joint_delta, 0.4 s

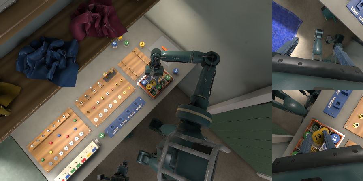R joints 61 92 -67 108 -58 87 -97, 312 -367 111, -18 52 -84, 94 34 1, 35. L joints 113 59 -85 135 116 -99 78, 288 198 231, 0 -1 -100, 0 -100 1, 110. Torso joints 278. Base. Camera 292 -33 1239, 9 -21 -97, -93 -38 0

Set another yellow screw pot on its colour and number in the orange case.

R496509501475497526454494
